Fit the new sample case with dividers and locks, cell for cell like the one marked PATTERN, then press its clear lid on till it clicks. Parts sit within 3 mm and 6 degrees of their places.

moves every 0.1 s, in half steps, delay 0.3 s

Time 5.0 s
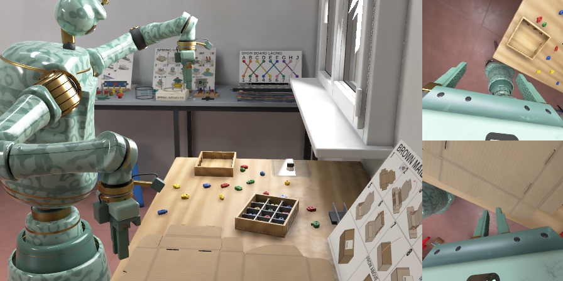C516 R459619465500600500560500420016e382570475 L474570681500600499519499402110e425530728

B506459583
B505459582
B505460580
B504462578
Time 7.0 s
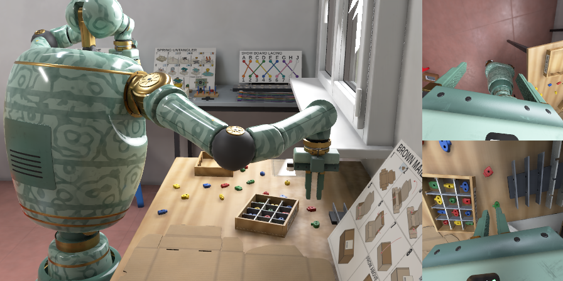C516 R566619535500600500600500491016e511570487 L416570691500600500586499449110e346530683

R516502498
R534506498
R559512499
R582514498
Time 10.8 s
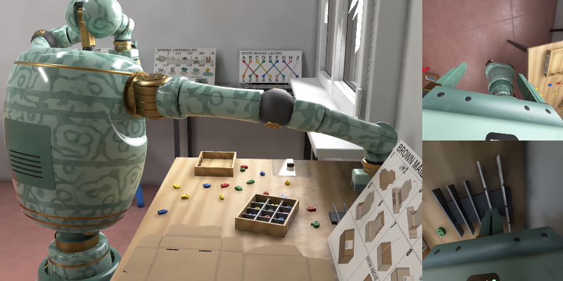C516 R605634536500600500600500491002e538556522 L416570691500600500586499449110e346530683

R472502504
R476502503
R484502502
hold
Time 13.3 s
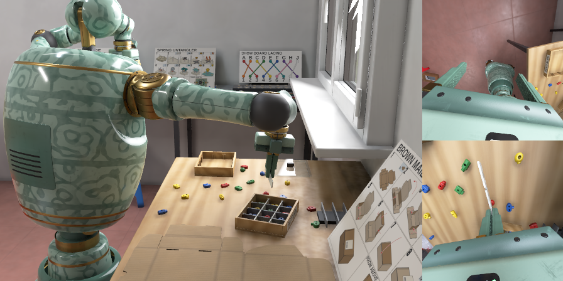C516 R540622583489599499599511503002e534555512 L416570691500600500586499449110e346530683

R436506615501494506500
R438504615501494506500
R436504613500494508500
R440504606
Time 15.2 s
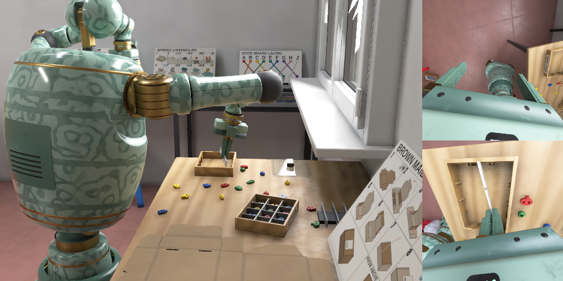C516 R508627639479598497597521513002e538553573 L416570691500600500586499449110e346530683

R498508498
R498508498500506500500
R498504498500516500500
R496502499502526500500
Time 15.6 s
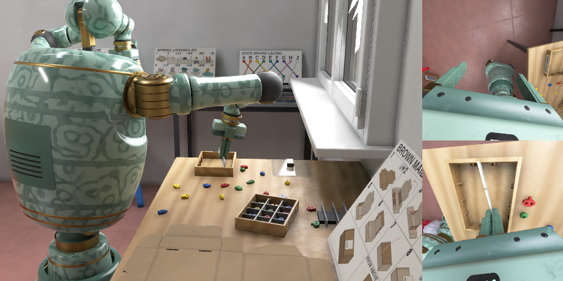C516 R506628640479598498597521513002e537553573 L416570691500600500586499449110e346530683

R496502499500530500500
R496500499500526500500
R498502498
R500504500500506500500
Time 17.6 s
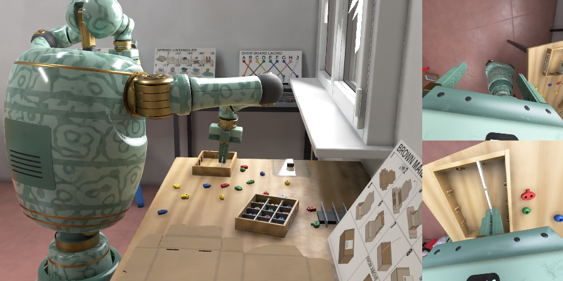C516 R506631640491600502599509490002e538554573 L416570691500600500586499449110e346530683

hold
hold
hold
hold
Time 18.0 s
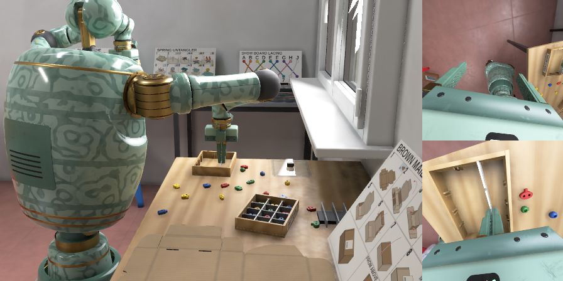C516 R506631640500600501600500491002e536552577 L416570691500600500586499449110e346530683

R498500498
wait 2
R498496498
R498494498
R500486498
R500480498e498482500
R500478500
R502478500
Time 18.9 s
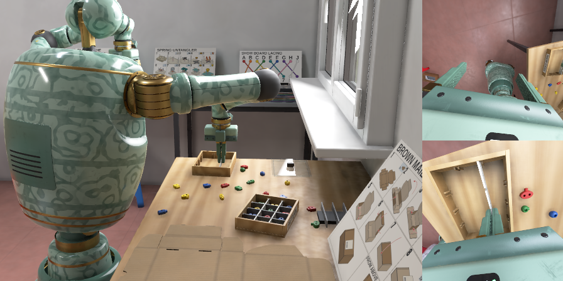C516 R506630639500600501600500490002e536552577 L416570691500600500586499449110e346530683

R518486498498504500500
R536490496498508500500
R543496492500508500500
R539498493502508498500
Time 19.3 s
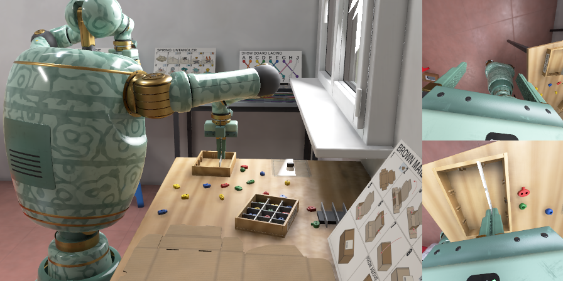C516 R506626639500600501600500490002e536549576 L416570691500600500586499449110e346530683

R524498497
R508498498
hold
hold
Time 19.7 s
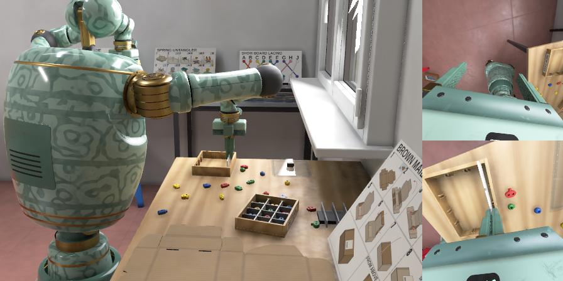C516 R514625638501600501599500485002e537548573 L416570691500600500586499449110e346530683

hold
R500500500
R500504500
R500506500
R500506498
R500508498500500502500
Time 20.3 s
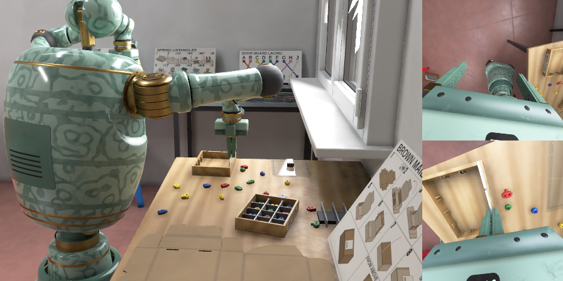C516 R515625638501600501599499484002e538548572 L416570691500600500586499449110e346530683

R500512498
R500512500
R500500500500500500500
hold
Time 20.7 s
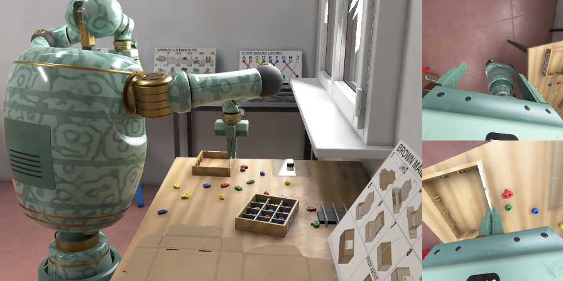C516 R515626638501600500599499484002e537549573 L416570691501600500586499449110e346530683

hold
hold
hold
hold
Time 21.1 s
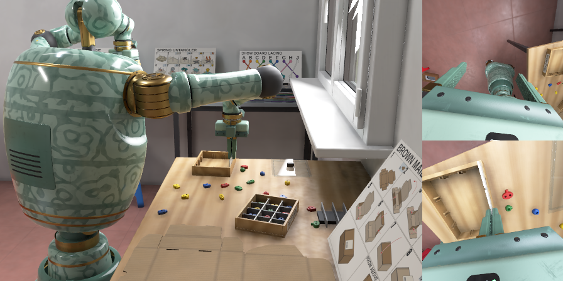C516 R515627639500600500599500484002e537549573 L416570691500600500586499449110e346530683

R492492500501496496500
R482486500500490490500
R468488503498482482500
R458496505497474476500
R459500507499474476500
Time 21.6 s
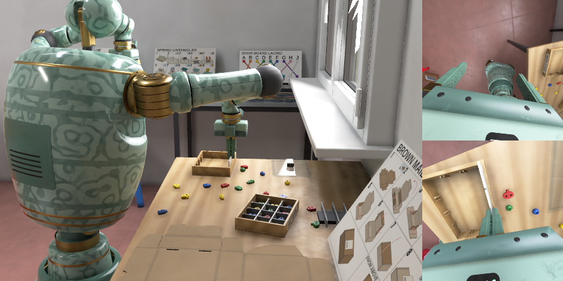C516 R514626639502600501599498486002e537549573 L416570691500600500586499449110e346530683

R466502506500478482500
R480500502500488490500
hold
hold
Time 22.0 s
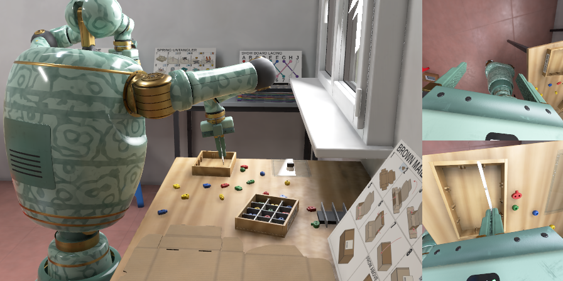C516 R506625640518598501598482503002e534545581 L416570691500600500586499449110e346530683

hold
hold
hold
hold
R500502500
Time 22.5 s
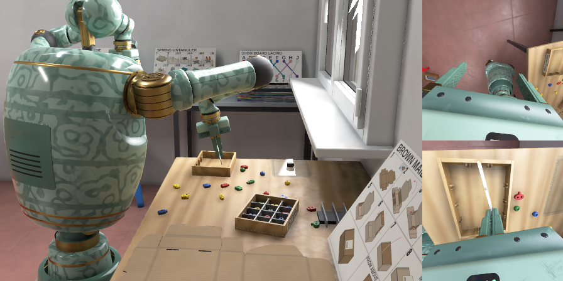C516 R504625640521598502598479507002e532544584 L416570691500600500586499449110e346530683

R500504502
R501504504502498500500
R502504502
R502506498
R502508498
R500508500500508500500
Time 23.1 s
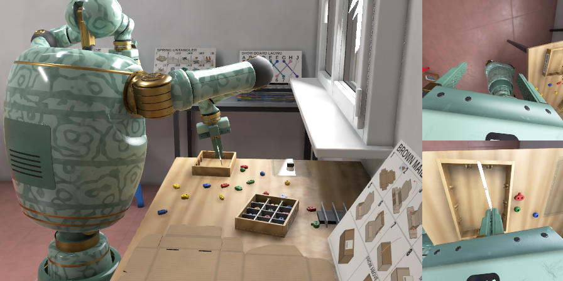C516 R505626641521598502598479507002e532544584 L416570691500600500586499449110e346530683

R500506498498520500500
R500504498498528500500
R498502500498532500500
R498502500500524500500
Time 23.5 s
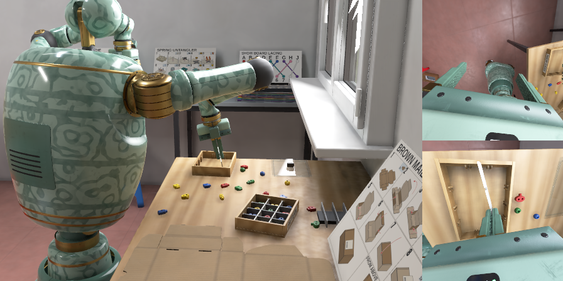C516 R505627641521598503598479505002e532545584 L416570691501600500586499449110e346530683

R498504500500512500500
R500504498
R500506498
R500508498
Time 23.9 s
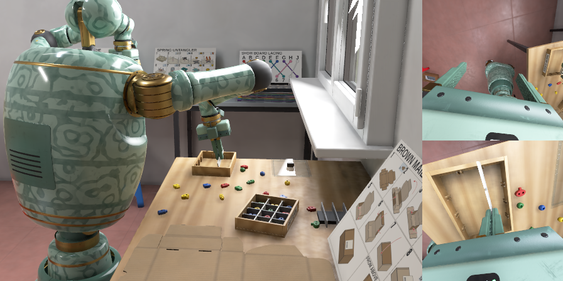C516 R505628641521598498597479486002e531547586 L416570691500600500586499449110e346530683

hold
R498502498
R496502499
R494502499
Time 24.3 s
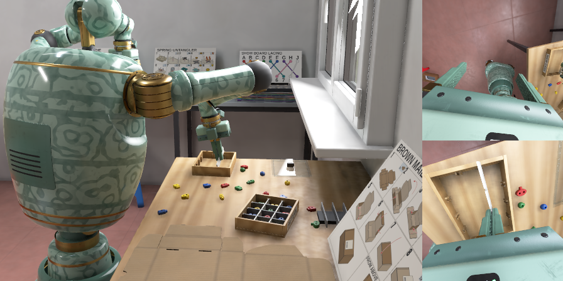C516 R504629641521598499597479484002e531548586 L416570691500600500586499449110e346530683

hold
R496502499
R498502498498498500500
R500504498499498506500
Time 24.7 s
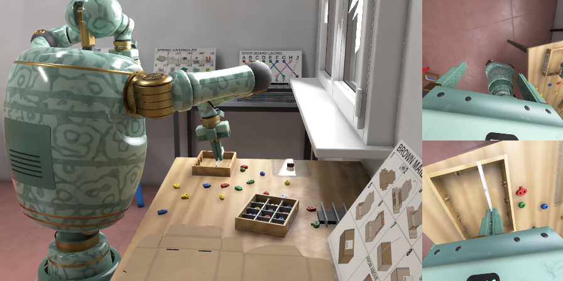C516 R504629641521598499596479484002e531548586 L416570691500600500586499449110e346530683

R502504498500498516500
R502504498501498524500
R503504497504500528500
R503504497503500524500
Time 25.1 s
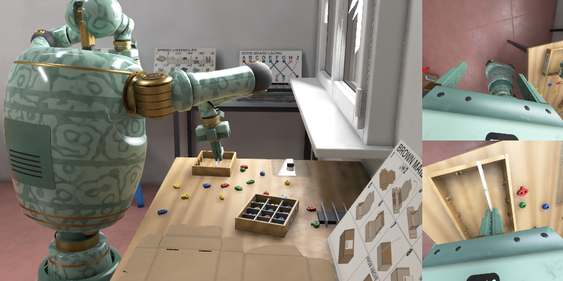C516 R504629641518598499597482484002e532548586 L416570691501600500586499449110e346530683

hold
hold
hold
R500500500496500493500
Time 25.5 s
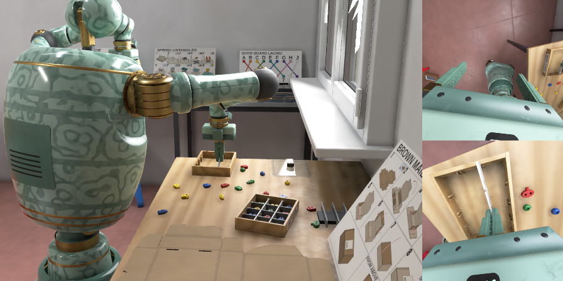C516 R504630641501600502599499485002e535552579 L416570691500600500586499449110e346530683

R498498500493500479500
R498496500489502470500
R496496501491500471500
R496498501496500484500
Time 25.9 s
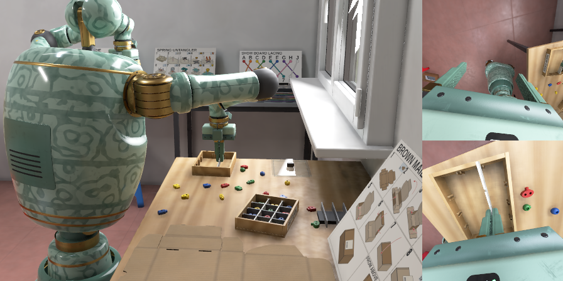C516 R505630641505600501599496484002e535552579 L416570691500600500586499449110e346530683

hold
R498498498
hold
R498500500
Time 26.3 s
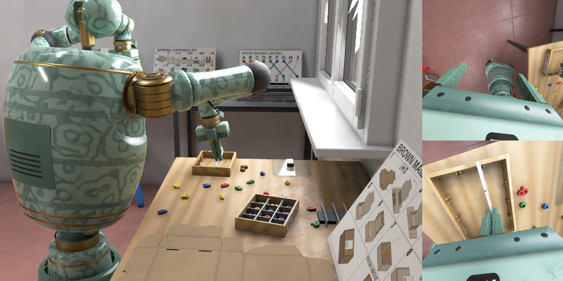C516 R504630641520598496597479484002e531548587 L416570691500600500586499449110e346530683

R500502500501500504500
R503502497501500514500
R503502497503500524500
R503504497504500528500
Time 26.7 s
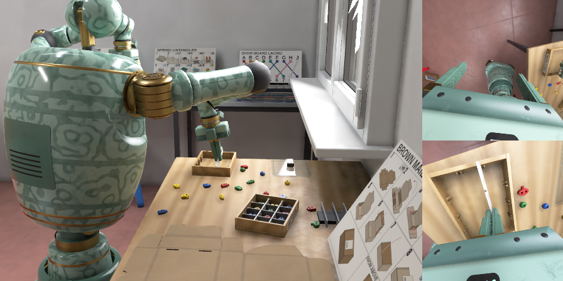C516 R503630641520598497597480484002e531548587 L416570691500600500586499449110e346530683

R504504499505500523500
R504504499503502514500
R502502500
R500500498498500500500
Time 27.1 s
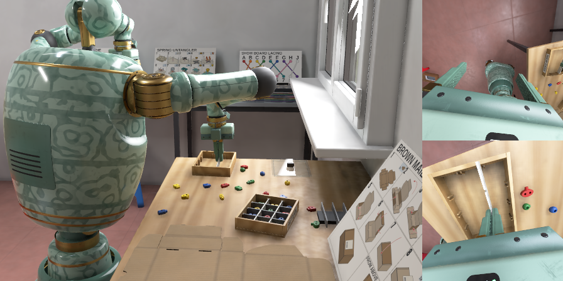C516 R504630641504600499599496485002e534551581 L416570691501600500586499449110e346530683

hold
hold
hold
hold
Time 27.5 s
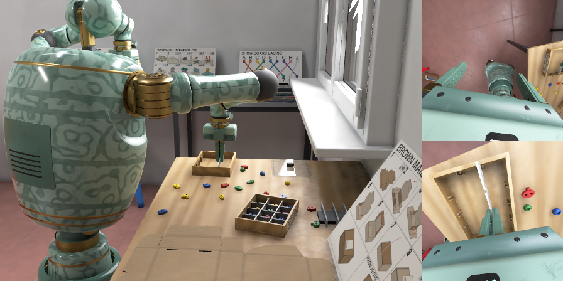C516 R504630641500600500599500484002e535552578 L416570691500600500586499449110e346530683

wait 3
R498492498490500502500
R498486498482500504500
R498480500478500503500
R502480500480500502500
R510484498488500503500
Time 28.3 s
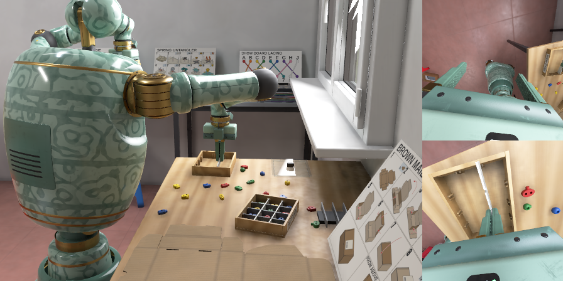C516 R504629640499600496599500484002e535552579 L416570691500600500586499449110e346530683

R519488496496500501500
R533494490500500498500
R542498488
R539500491500500498500
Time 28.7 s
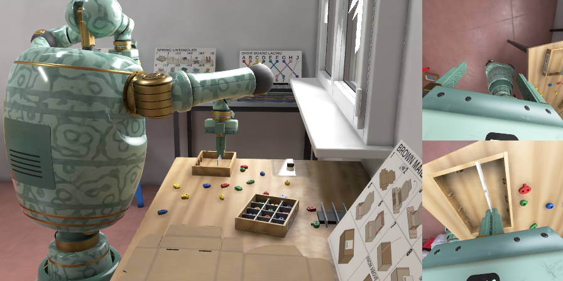C516 R506626640497599484599500484002e532549584 L416570691500600500586499449110e346530683

R531498493
R516498496
R505498497
hold
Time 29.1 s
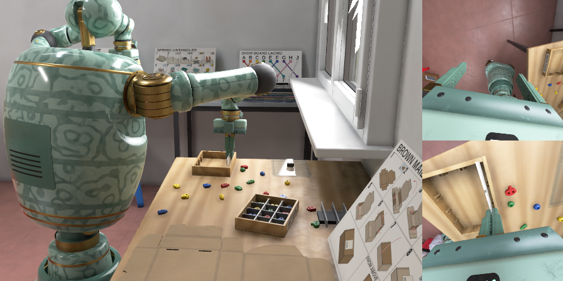C516 R513626639498599484599499484002e534548581 L416570691500600500586499449110e346530683

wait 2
R498500500
R498502500
R500504500
R500506500
R500506498
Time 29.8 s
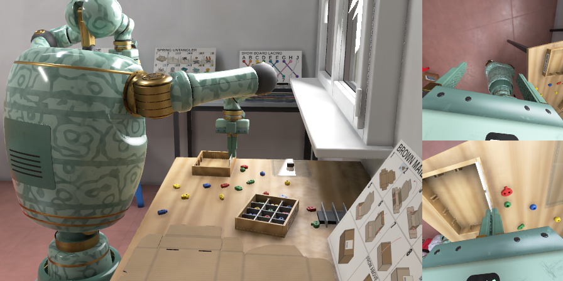C516 R515625638498599484599499484002e534548580 L416570691500600500586499449110e346530683

R500506498
R500506498
R500508498
R500500500
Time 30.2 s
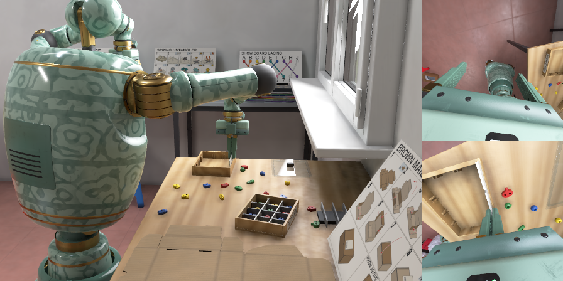C516 R515627639498599484599499484002e534549581 L416570691500600500586499449110e346530683

hold
hold
hold
hold
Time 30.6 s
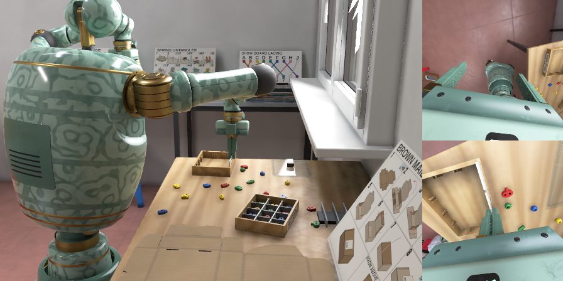C516 R515627639499599484599499484002e534549581 L416570691500600500586499449110e346530683

hold
R495492497500498502500
R491486498501494504500
R482488502503488512500
R473496506502482518500
R468500505503478522500
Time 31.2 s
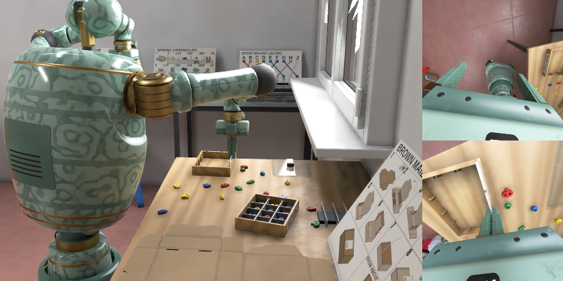C516 R515626638498599484599500485002e534549581 L416570691500600500586499449110e346530683

R468502503502478520500
R472500502502482518500
R478500503499486515500
R488500501500492508500
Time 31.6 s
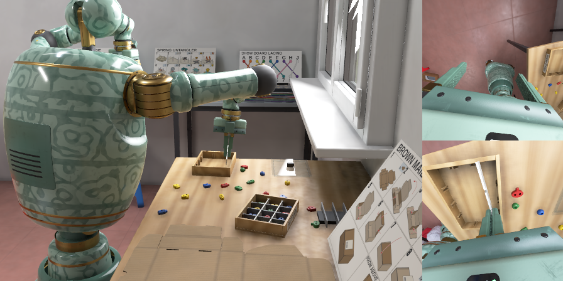C516 R510625639489598484599511497002e534550581 L416570691500600500586499449110e346530683

hold
hold
hold
hold
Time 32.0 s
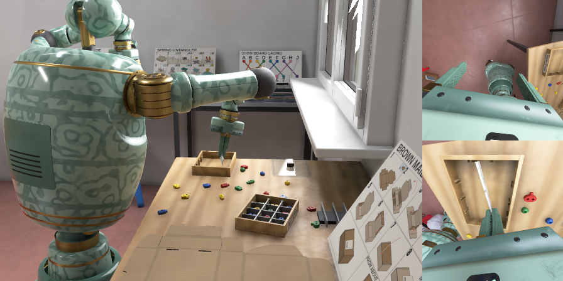C516 R505626640481597483598521507002e534551582 L416570691500600500586499449110e346530683

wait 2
R500500500
R501502504498500498500
R501506504
R498506502
R498506500
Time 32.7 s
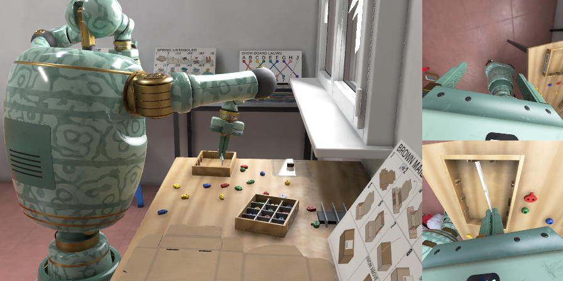C516 R505626640481597483598521508002e534551581 L416570691500600500586499449110e346530683

R498506498
R498508498500508500500
R497508497498520500500
R498506498498528500500
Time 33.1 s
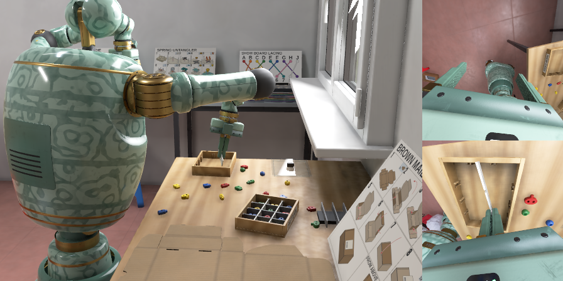C516 R505627641481597483598520507002e533552583 L416570691500600500586499449110e346530683

R498504498498532498500
R498502498498524498500
R498504498500512500500
R500506498
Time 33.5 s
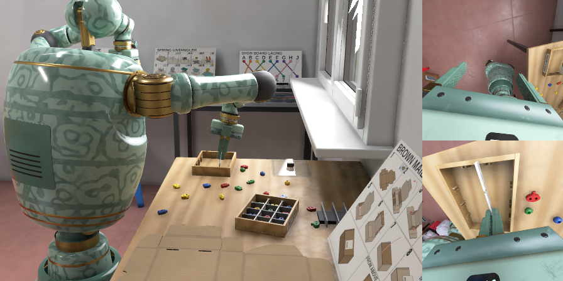C516 R505628641479597486598521493002e534554581 L416570691500600500586499449110e346530683

R502508498
hold
R503504497
hold
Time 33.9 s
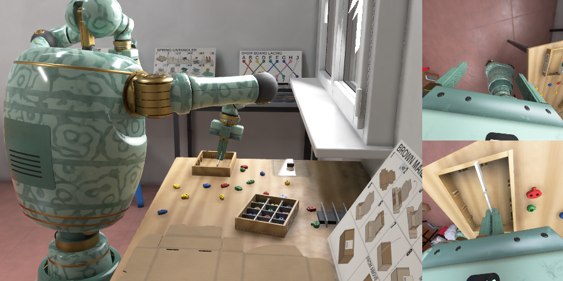C516 R504629641478597488597521485002e535555579 L416570691501600500586499449110e346530683

R505502497
R506502499
hold
hold
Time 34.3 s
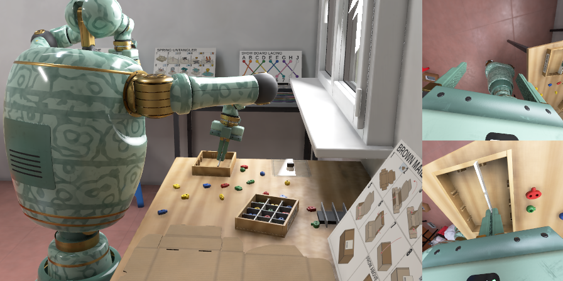C516 R505629640478597488597521486002e535555579 L416570691500600500586499449110e346530683

R500502498
R500504498497500495500
R498504498494500485500
R496504499493500477500
R496504499493500471500
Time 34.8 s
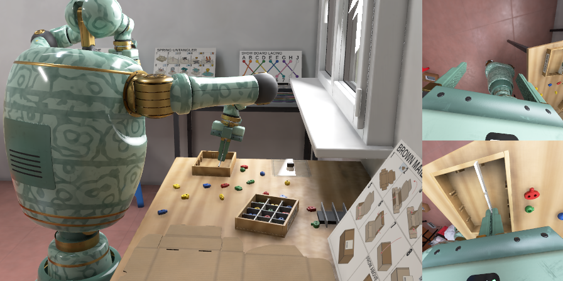C516 R505629640478597488597521485002e535555579 L416570691500600500586499449110e346530683

R496502499495500477500
R498500498497500488500
hold
hold
